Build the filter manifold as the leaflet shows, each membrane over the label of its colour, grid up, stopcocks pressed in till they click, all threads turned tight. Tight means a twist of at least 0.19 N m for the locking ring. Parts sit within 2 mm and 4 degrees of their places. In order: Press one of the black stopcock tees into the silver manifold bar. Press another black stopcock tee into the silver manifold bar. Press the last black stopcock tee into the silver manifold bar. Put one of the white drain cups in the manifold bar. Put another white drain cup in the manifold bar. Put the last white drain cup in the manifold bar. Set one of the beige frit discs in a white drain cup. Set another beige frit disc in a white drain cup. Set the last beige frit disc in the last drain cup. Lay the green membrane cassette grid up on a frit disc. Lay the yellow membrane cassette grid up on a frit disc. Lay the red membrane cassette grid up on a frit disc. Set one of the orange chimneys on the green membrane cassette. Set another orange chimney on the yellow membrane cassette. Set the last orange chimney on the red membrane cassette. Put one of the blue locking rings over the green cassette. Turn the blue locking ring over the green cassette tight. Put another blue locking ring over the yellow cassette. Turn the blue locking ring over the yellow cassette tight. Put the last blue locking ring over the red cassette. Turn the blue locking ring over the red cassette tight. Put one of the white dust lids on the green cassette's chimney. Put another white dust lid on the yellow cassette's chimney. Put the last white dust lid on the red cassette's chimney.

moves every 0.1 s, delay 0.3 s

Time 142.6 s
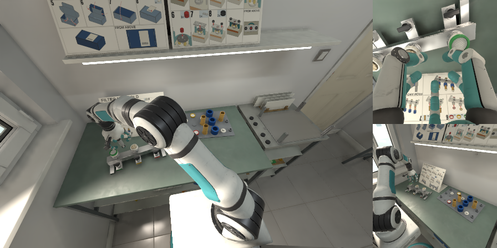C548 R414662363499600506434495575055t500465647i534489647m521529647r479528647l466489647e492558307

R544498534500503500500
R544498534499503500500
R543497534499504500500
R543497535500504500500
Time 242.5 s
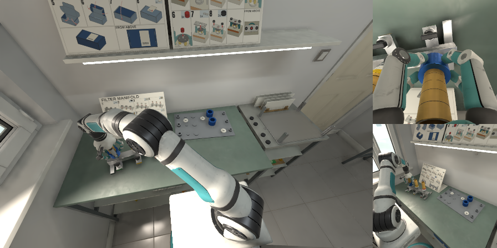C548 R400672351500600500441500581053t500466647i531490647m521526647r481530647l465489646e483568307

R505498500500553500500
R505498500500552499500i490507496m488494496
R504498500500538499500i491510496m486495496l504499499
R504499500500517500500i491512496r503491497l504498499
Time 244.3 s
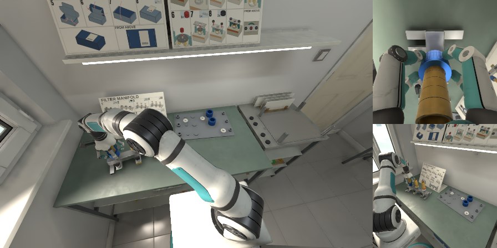C548 R400672351500600500555500584062t500460646i537485647m525529647r477530646l463487646e483568307

R501477499
R501469499
R501463499
R501460499
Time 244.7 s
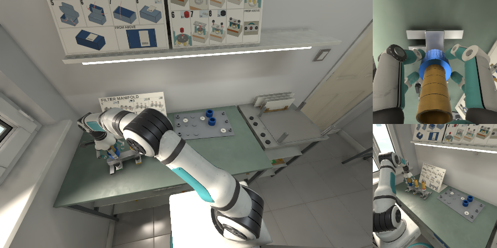C548 R400670351500600500554500584066t500459647i540487646m525533647r476533646l461487646e483567306

R502459499t500498500i502500500m501502500r499502500l498499500
R504463500
R509470503
R519481509500498500500
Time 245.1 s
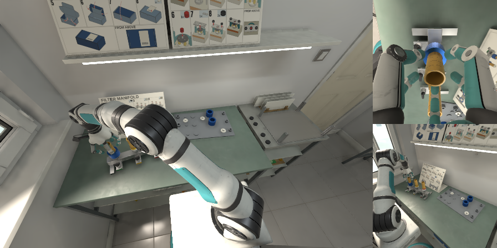C548 R400653351500600500554500584066t500459647i539487647m524533647r476533646l461487646e487561304

R530491514500497500500
R541497519500496500500
R548500523500495500500
R550501525500495500500
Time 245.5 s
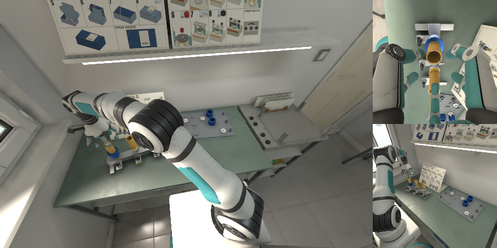C548 R406643354500600500553500585070t500457647i541487647m525535647r475535647l460486646e493555304

R551501524500495499500
R551501524500494499500
R550501525500494500500
R551500525500495500500
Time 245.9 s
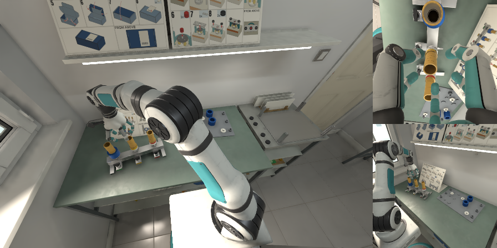C548 R423643363499600500548500588070t500457647i541487647m525535647r475535647l460486646e502549305

R551500524500495499500
R551501524500495499500
R550504525500495500500
R549508525501495500500
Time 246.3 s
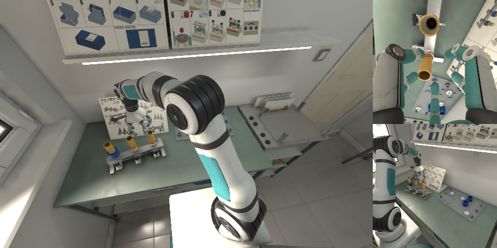C548 R444644374499600500540501592070t500457647i541487647m525535647r475535647l460486646e512544307

R549512524501495499500
R549515523500495499500
R548516523500495500500
R548516523500495500500
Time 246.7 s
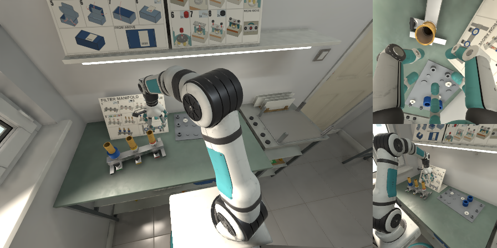C548 R465646385499600500533501594070t500457647i541487647m525535647r475535647l460486646e520542309

R549516523501495500500
R549516523501495499500
R548515523501495499500
R548515524500495500500
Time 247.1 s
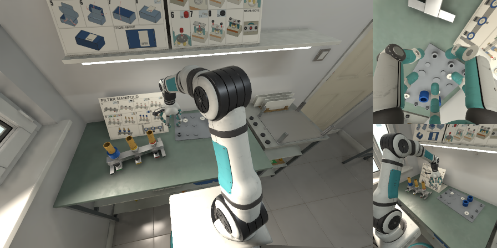C548 R486654396500600499525501597070t500457647i541487647m525535647r475535647l460486646e526543315

R548515524500495500500
R548517523500495500500
R548516523501494500500
R548516523501495499500
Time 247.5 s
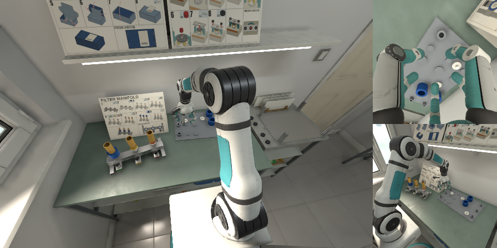C548 R509662408500600499517501599070t500457647i541487647m525535647r475535647l460486646e533548324

R548515523501495499500
R548516523500495500500
R547516523500495500500
R545515522501495500500
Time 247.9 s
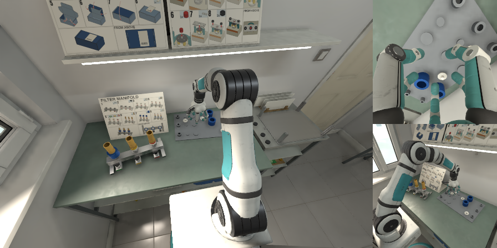C548 R529669418500600500509500600070t500457647i541487647m525535647r475535647l460486646e541554333

R539512519501496499500
R529509513501497499500
R519506508
R509502504
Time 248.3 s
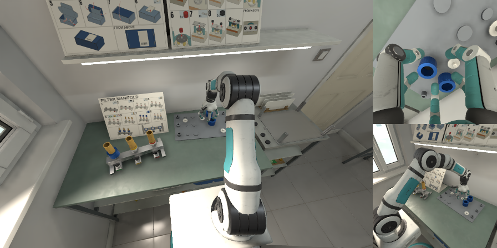C548 R549676428500600499501501600070t500457647i541487647m525535647r475535647l459486646e548563341

R502500500500500500500
R500499499
hold
R500501499
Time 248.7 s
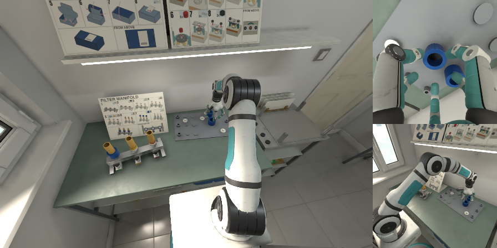C548 R556679431500600500499500600070t500457647i541487647m525535647r475535647l459486646e551565343

R500510498
R499520497501500500500
R500527497
R500529498
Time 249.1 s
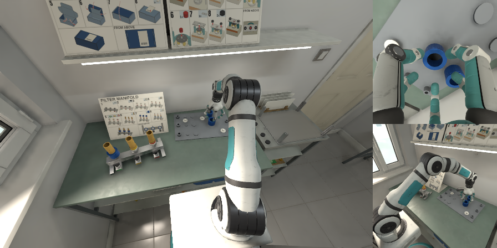C548 R556679431500600500499500600070t500457647i541487647m525535647r475535647l459486646e551566343

R500524499
R500515499
R501506499
hold
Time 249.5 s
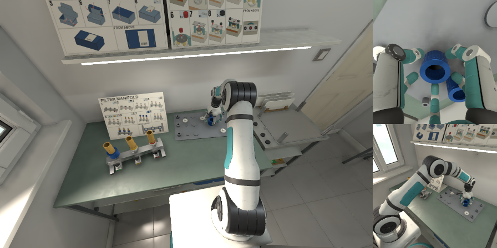C548 R555691431500600500499500600070t500457647i541487647m525535647r475535647l459486646e551570346

R500499499
Rt500502500i498500500m498498500r501498500l501501500
Rt500505500i495501500m497496500r503496500l504502500
Rm497496500
Rt500505500i495502500m497496500r503496500l504501500
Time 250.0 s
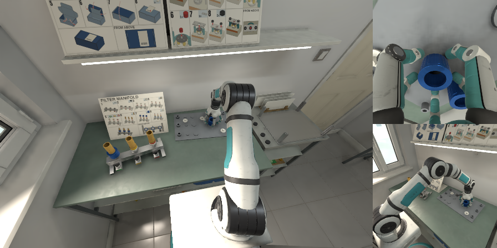C548 R555694431500600500499500600070t500457647i541487647m525535647r475535647l460486646e551572347

Rt500505500i495502500m497496500r503496500l504501500
Rt500505500i495502500m497496500r503496500l504501500
Rt500505500i495501500m497496500r500499500l504501500
Rt500499500i499500500m500499500r499500500l501500501
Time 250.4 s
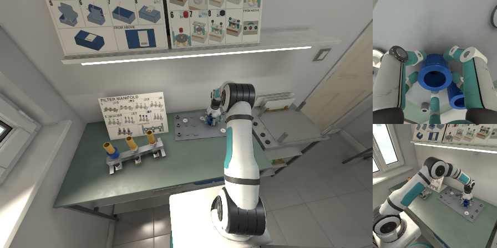C548 R555694431500600500499500600057t500464647i535489647m521530647r479530647l464488646e551572347

Rt500503499i495501498m497495498r503495498l504501499
Rt500507497i491503496m494491496r507490496l509503497
hold
Rr506492497
Rm494493497l508503497
R501499499
hold
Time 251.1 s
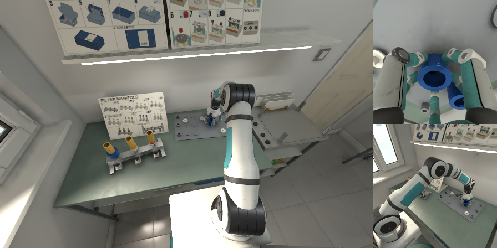C548 R555694431500600500499500600053t500466646i532490646m520528647r479528646l467489646e551572347

R500496499
R499487498
R496478497500498500500
R488474492500495500500
R477475487500491500500
R465476481500486500500
R458477476500483500500
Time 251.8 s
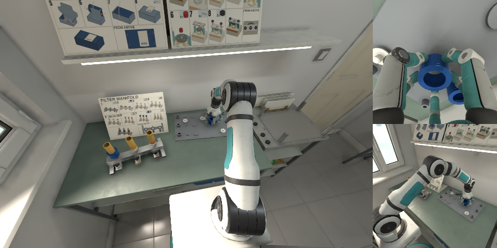C548 R554688430500600501497499600053t500466646i532490646m520528647r479528646l467489646e549567344

R455478474500483500500
R454478475499483500500
R454477475499482500500
R455477475500482500500
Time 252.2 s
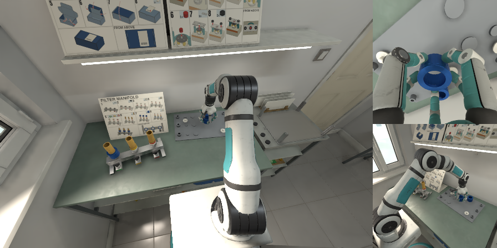C548 R541680423500600501479499598053t500466646i532490646m520528647r479528646l467489646e544559338

R455478474500482501500
R455478474499482501500
R455478475499482500500
R455477475500482500500
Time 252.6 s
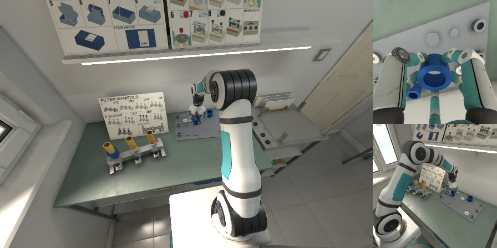C548 R521670412501600501454500589053t500466646i532490646m520528647r479528646l467489646e536550328

R456477474500482500500
R456477475499482501500
R455478475499482501500l508504497
R455478475500483500500
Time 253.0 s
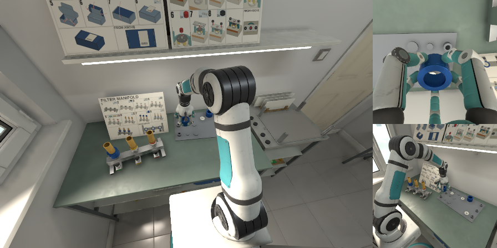C548 R501661401501600501432500573053t500466646i532490646m520528647r479528646l467489646e530545319

R455478475500483500500
R455477475499482501500
R456478474499482501500
R455482474500482500500
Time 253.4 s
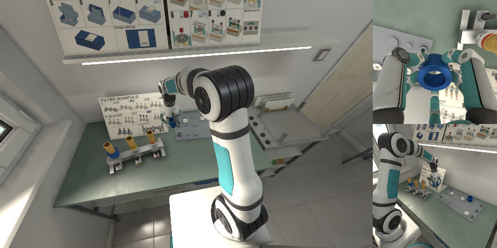C548 R481652391501600501415500552053t500466646i532490646m520528647r479528646l466489646e525541311

R453489474500481500500
R452495473500481501500
R452498473500481501500
R453499473500481500500
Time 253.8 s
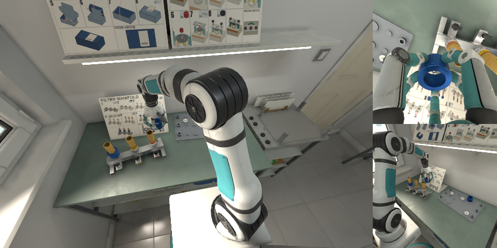C548 R461643380501600501404501528053t500466646i532490646m520528647r479528646l466489646e519540306

R456499475499482500500
R461500478499485501500
R471500483500489501500
R482500488500492501500
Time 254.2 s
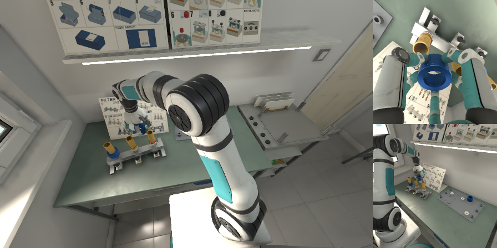C548 R440642368501600501400501499053t500466646i532490646m520528647r479528646l466489646e511543304

R493499494
R499499498
hold
hold
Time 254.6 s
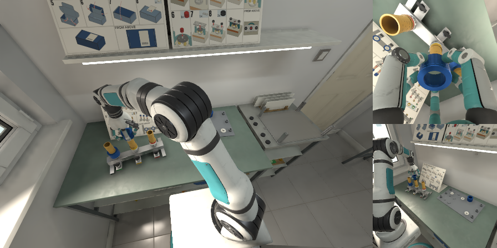C548 R426643361501600500402501480053t500466646i532490646m520528647r479528646l466489646e504547303

R502506500
R503512501
R503516501
R502516500
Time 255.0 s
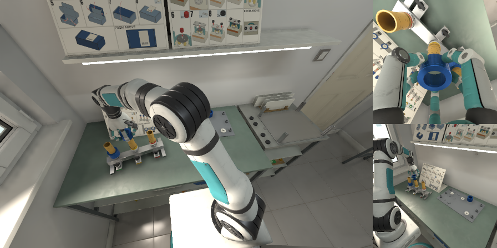C548 R426643361500600500402500480053t500466646i532490646m520528647r479528646l466489646e504547303

R501517499
R501517499
R501514499
R501510499
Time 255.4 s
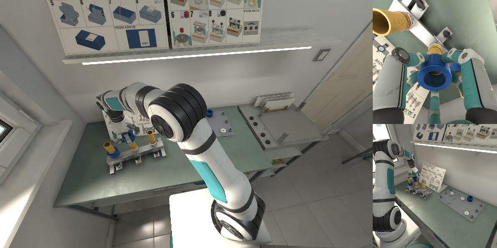C548 R426652361500600500402500480053t500466646i532490646m520528647r479528646l466489646e502549305

R501510499i493503498l509504496
R501513499
R501518499
R501523499
